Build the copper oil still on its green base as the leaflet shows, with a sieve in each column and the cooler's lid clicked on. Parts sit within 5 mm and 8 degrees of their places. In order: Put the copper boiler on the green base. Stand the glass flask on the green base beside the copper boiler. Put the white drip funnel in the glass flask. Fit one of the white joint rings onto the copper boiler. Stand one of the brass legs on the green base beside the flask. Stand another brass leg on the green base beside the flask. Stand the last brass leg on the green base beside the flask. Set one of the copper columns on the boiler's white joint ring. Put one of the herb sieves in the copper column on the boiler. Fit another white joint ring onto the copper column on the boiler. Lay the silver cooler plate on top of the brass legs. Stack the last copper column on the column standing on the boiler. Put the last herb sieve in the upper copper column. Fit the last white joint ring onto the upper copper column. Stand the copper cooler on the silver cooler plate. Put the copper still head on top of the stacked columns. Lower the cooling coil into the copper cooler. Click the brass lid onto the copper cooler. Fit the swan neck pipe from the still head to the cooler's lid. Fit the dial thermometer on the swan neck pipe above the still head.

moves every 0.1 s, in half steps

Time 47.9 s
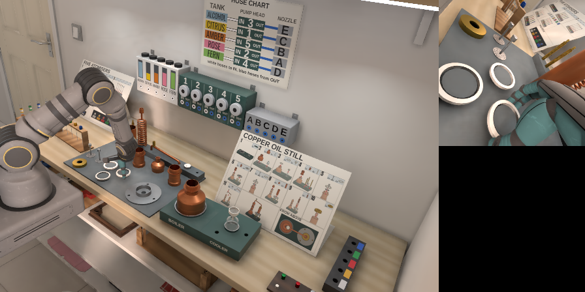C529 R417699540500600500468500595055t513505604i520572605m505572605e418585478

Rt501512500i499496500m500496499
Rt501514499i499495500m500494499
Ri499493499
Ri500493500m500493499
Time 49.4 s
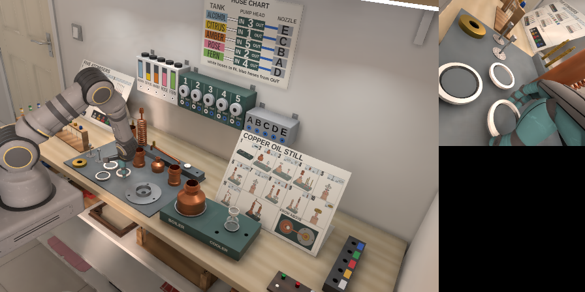C529 R417699540500600500468500595052t513507604i521571606m505572605e418584478

R507446495
R526426480500508500500
R550424462500518500500
R587430435500532500500
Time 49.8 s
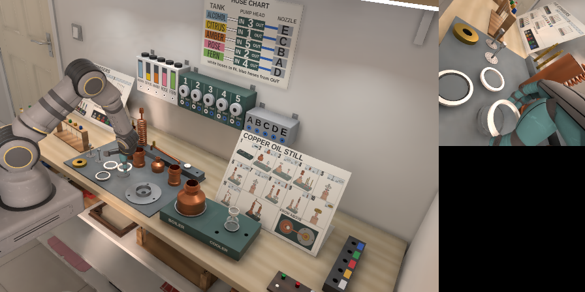C529 R420690537500600500471500596052t513507604i521571606m505572605e413577475

R612438415500542500500e473452449
R630438401499548501500
R637434397499550501500
R637426397500552500500
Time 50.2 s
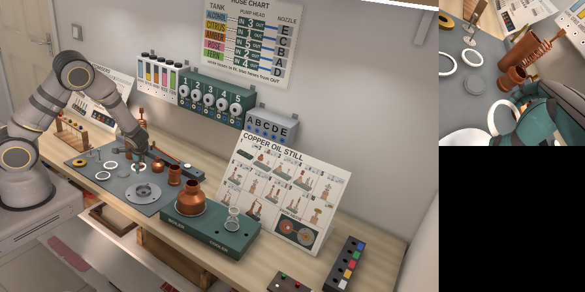C529 R439679524500600500494500600052t513507604i521571606m505572605e409570467

R637422397499552499500
R635422395499552499500
R637426397500550500500
R639432394500552500500
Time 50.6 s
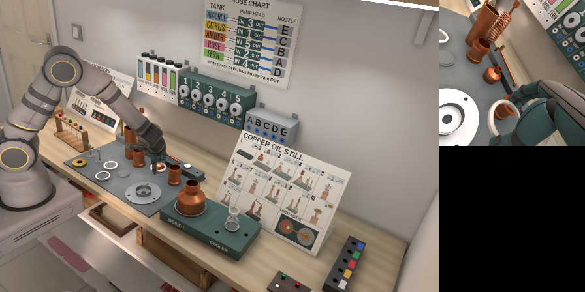C529 R460667507500600500523500597052t513507604i521571606m505572605e406566460

R641438395500552500500
R634450397499550499500
R623468406499546499500
R598498426499536499500
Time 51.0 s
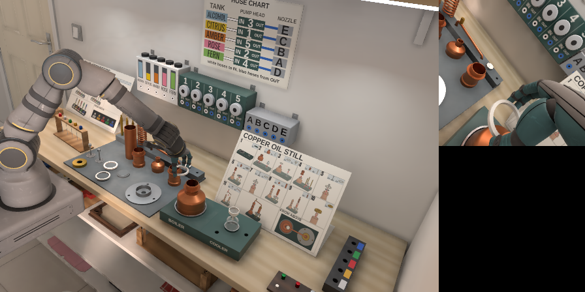C529 R479659493500600500546500589052t513507604i521571606m505572605e409567457

R569522449500526500500
R538526472
R518518486t502513499i498493499
hold
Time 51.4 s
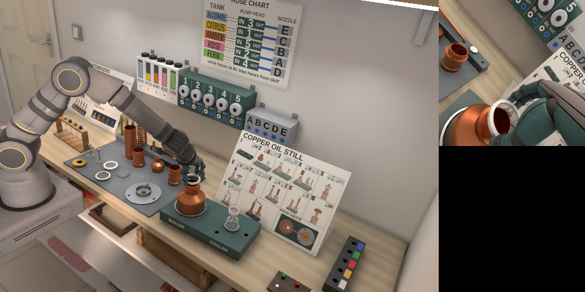C529 R490662485499600500558500582052t513507604i520571605m505572605e414571457

hold
hold
R500500500499500499500
hold
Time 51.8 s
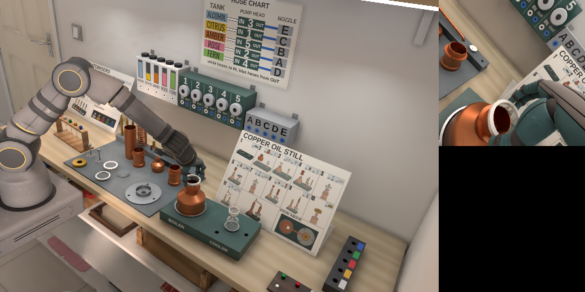C529 R491662484500600500558500582052t514507604i519571605m505571605e414571457

hold
Rt499513499
R500502503
R500506506499500501500
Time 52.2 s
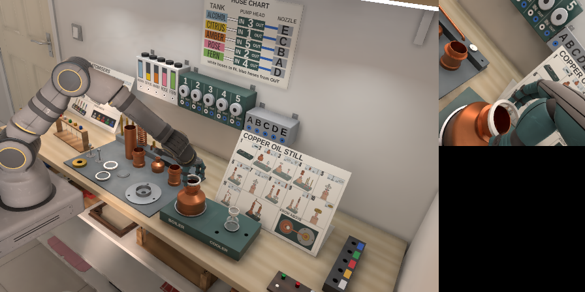C529 R491662484500600500558500582052t513507604i519571605m505571605e414571457

R500510506
R500514506
R500514503
R500514500
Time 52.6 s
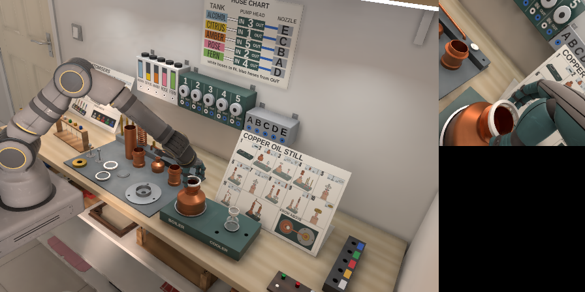C529 R491664485500600499558501582052t513507604i519571605m505571605e415571457

R500514500
R500514500
R500514500
R500514500
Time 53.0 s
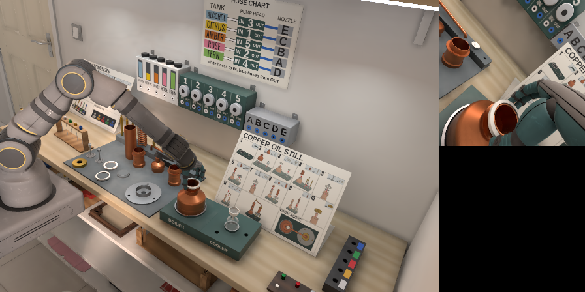C529 R490666485500600499558501582052t513507604i519571605m505571605e416572457

R500516500
R500514500
R500510500
hold
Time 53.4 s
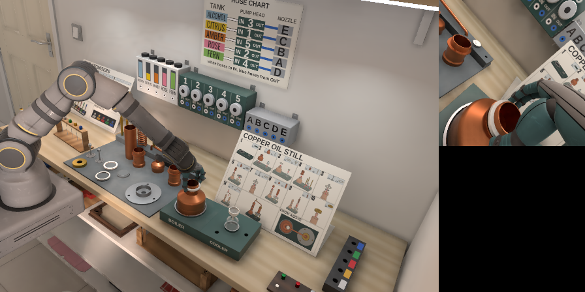C529 R490669485500600499558501582052t513507604i519571605m505571605e417573457

hold
hold
Rt500506500i500497500m500497500
Rt500499500i500499500m500499500
Ri500501500m500501500
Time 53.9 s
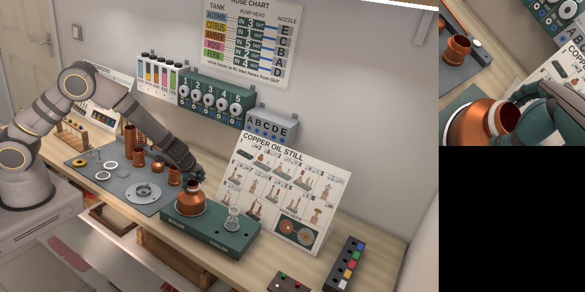C529 R490669485500600499558501582053t512506604i520572605m505572605e417573457

Rt500499500i500502500m500502500
Rt500498500i500502500m500502500
Rt500497500i500503500m500503500
Rt500493500i500507500m500507500
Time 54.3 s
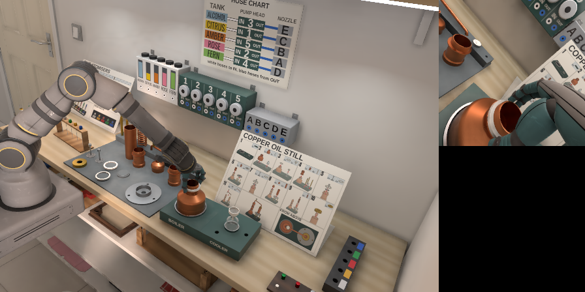C529 R490669485500600499558501582058t512504604i520574605m505574605e417573457

Rm500506500
R501500501t500496500
Ri500501500
hold
hold
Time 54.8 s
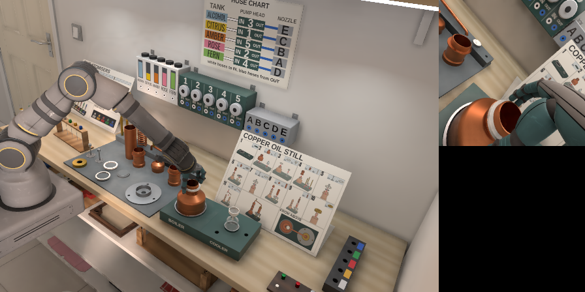C529 R491669485500600499558501582070t512498604i520580605m505580605e417573457

R495470503t500506500i500493500m500494500
R485444508t500512500i500487500m500489500
R460428521t500512500i500487500m500488500
R433432539t500512500i500487500m500488500
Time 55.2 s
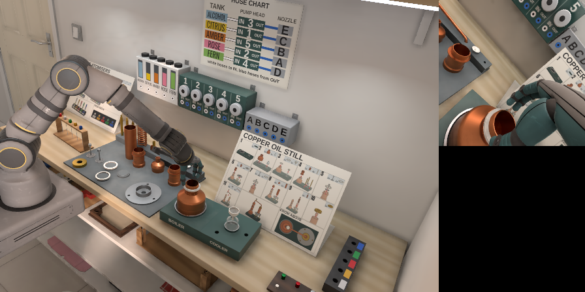C529 R487661487500600499558501582048t512509604i520568605m505569605e413570457

R405450568500498500500t500511500i500493500m500489500
R384468598t500509500i500495500m500495500
R377478621t500503500i500496500m500495500
R375478635499496501500t500503500
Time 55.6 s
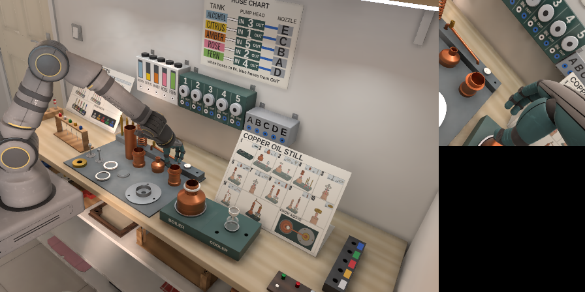C529 R472656499500600499557500582032t512517605i520561605m505562605e400562458

R381472643i500499500
R387464649500496500500t500501500
R394458652t500503500i500499500m500498500
R400454655501496501500t500501500i500499500m501500500
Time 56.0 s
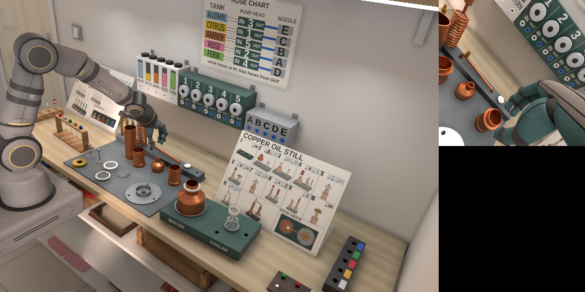C529 R452650525500600498555501583028t512519605i520560605m505559605e390559462

R405452659m500501500
R408452661m500501500
R409454663503498500500
R411458664501498499500
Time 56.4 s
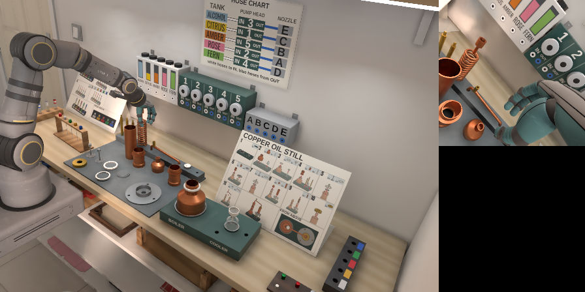C529 R439644547500600498554501584028t512520605i520559605m505560605e384561470

R414464667e463538590
R415474668501498499500e465552600
R417490669503496500500e470568607
R418510668e475584609
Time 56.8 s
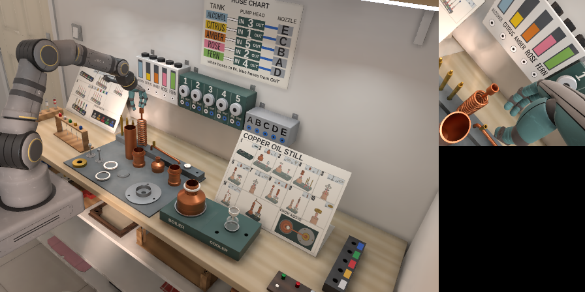C529 R426639574500600498553501585028t512520605i520559605m505560605e379568485

R425536658503496500500
R435562640
R454584601
R473598561
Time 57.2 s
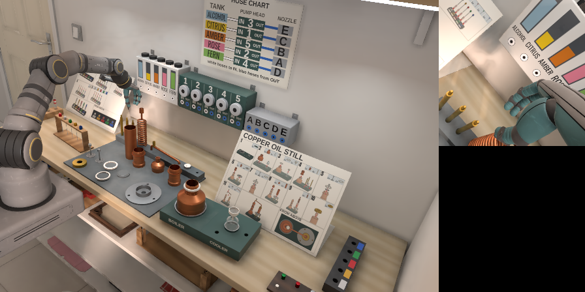C529 R414649598501600498552501586028t512520605i520559605m505560605e377584501

R490598529
R498588511
R503560503
hold
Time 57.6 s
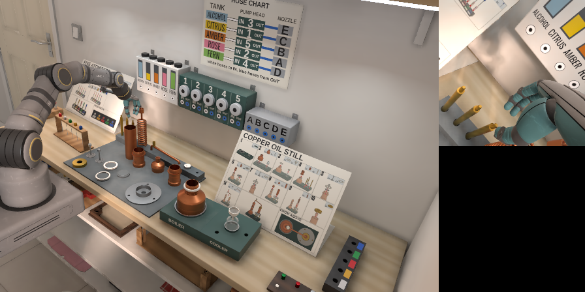C529 R413661601501600499552500586028t512520605i520559605m505560605e377592506

R503512497
hold
hold
hold
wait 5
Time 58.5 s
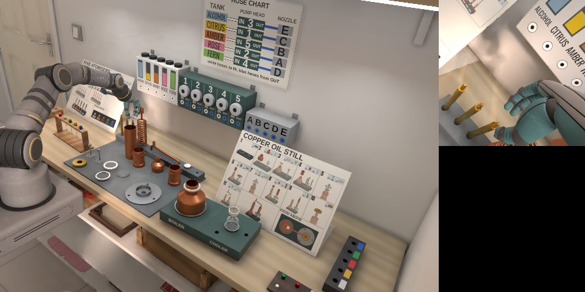C529 R413662600500600500552500586028t512520605i520559605m505560605e377592506

R505518497
R505536497501498501500
R505554497
R504560498
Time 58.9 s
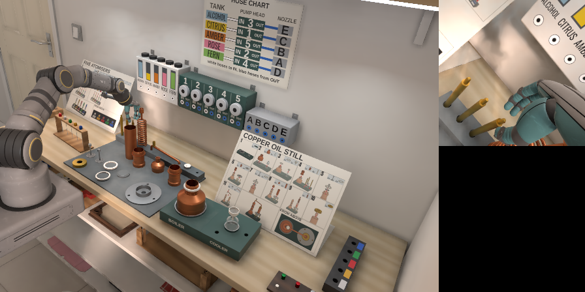C529 R414668600500600500551500586028t512520605i520559605m505560605e378594507

R504560498
R501556499
R501538499
hold
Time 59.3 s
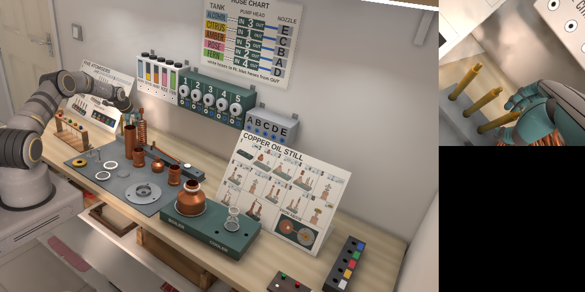C529 R414676600500600500551500586028t512520605i520559605m505560605e378598508

R501508499
hold
hold
hold
Rt500503500i500498500m500497500
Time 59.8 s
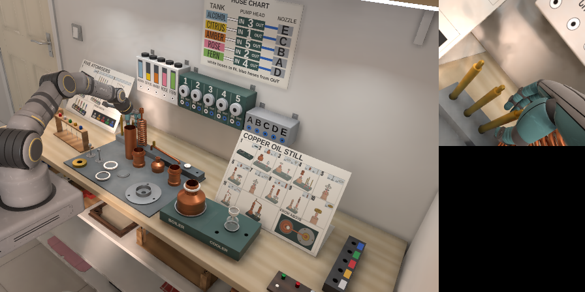C529 R414677600500600500551500586027t512520605i520559605m505560605e378598509

Rt500505500i500496500m500495500
Rt500505500i500496500m500495500
Rt500505500i500496500m500495500
Rt500504500i500496500m500495500
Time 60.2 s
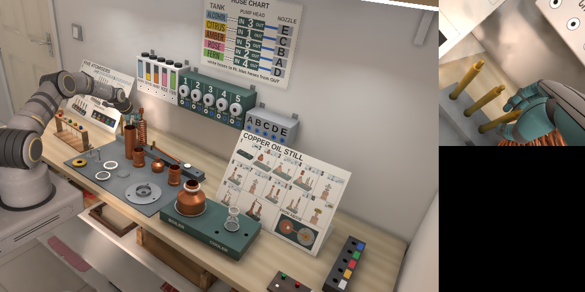C529 R414677600500600500551500586017t513525605i520554605m505554605e378598509

Rt500505500i500496500m500495500
Rt500505500i500496500m500495500
Rt500505500i500496500m500495500
Rt500505500i500495500m500495500
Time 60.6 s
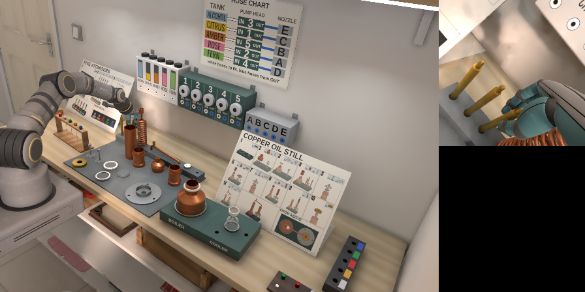C529 R414677600500600500551500586007t513530605i520550605m505548606e378598509

Rt500500499i500495500
Rt500504499i500499500m500499499
Rt501509497i499498499m500498498
Rt501514495i499497498m500497497
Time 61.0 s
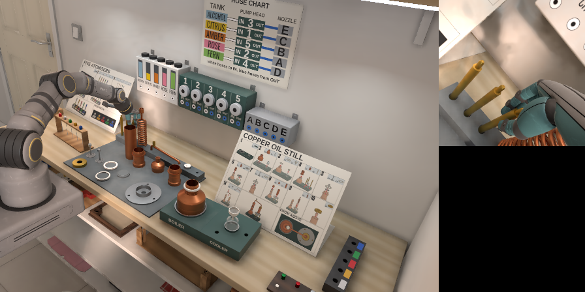C529 R414677600500600500551500586005t513531605i520549606m505547605e378598509

Rt501512496m500496498
Ri499494497m500495498
Ri499493497
hold
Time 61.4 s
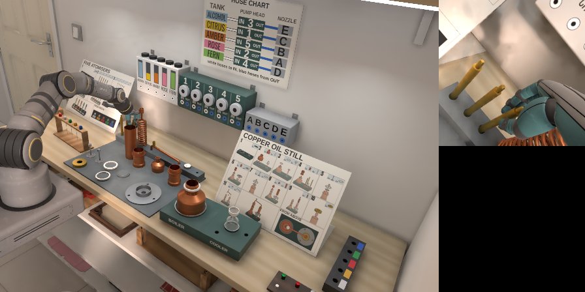C529 R414677600500600500551500586004t513532604i520550605m506546605e378598509

hold
R501472499
R501444499
R501418499
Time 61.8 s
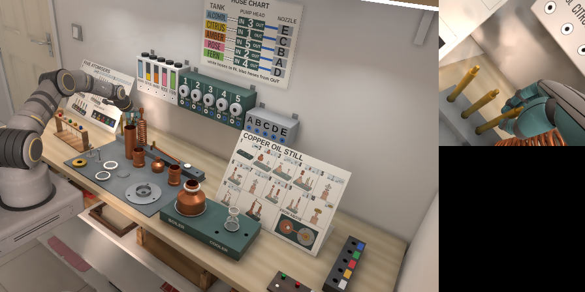C529 R414672600500600500551500586004t513532604i521549605m506546605e378597508

R501406499
R501400499
R501398499
R501396499
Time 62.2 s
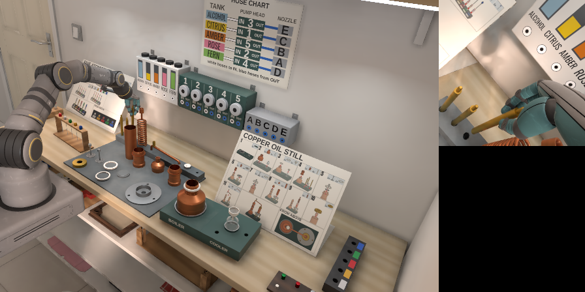C529 R414657600500600500551500586004t513532604i521549605m506546605e378590505

R503396500
R503398500
R503398500
R501394499
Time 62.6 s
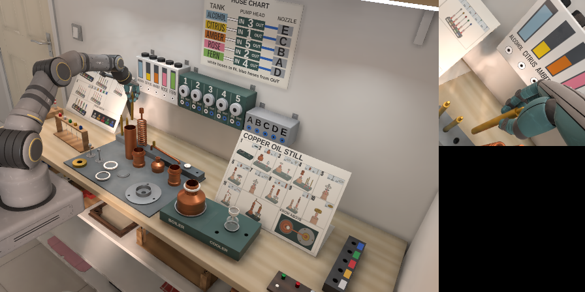C529 R414641600500600500551500586004t513532604i521549605m506546605e378586502

R504390496
R509388487
R520392472500502500500
R543406439500506500500
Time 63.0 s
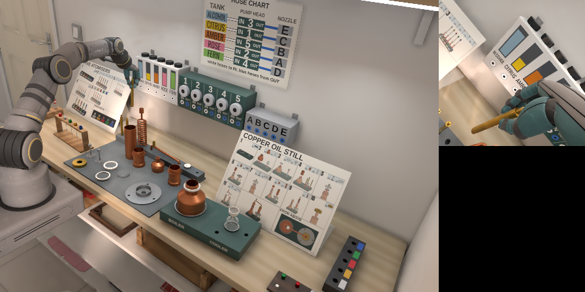C529 R416624598500600500551500586004t513532604i521549605m506546605e380583500

R566426404500512500500
R587454374500514500500
R598476357499516501500
R604496349499516501500
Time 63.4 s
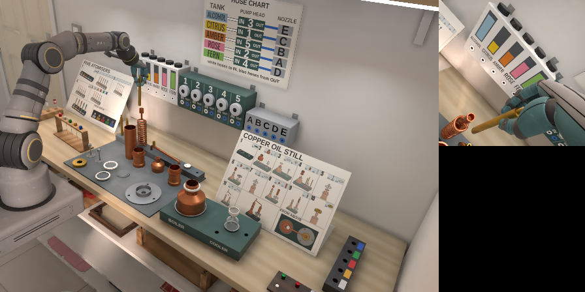C529 R429617579500600501558499582004t513532604i521549605m506546605e380570488

R608510347499516501500
R610520346497516500500
R611526347497518500500
R611528350499518499500
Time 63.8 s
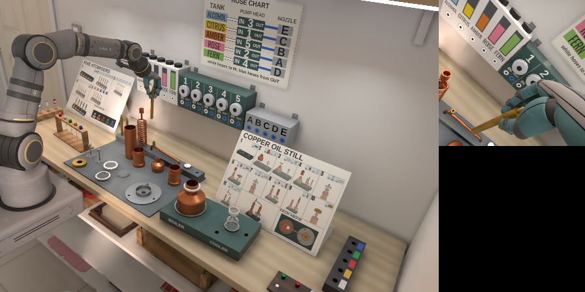C529 R446620555500600500565500576004t513532604i521549605m506546605e383562475

R613530351500518500500
R614530353500516500500
R617530353499516501500
R619530354500516500500
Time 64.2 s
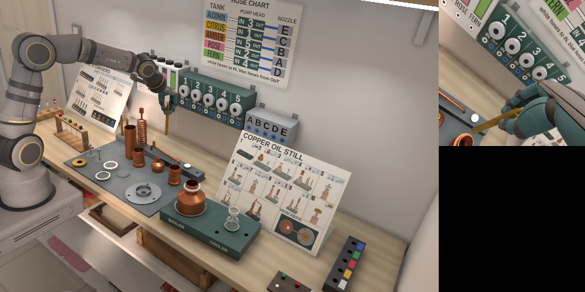C529 R464625532500600500571500570004t513532604i521549605m506546605e386560467

R620530355500518500500e536506492
R622530359499518499500
R625530362499518499500
R626534366499516499500
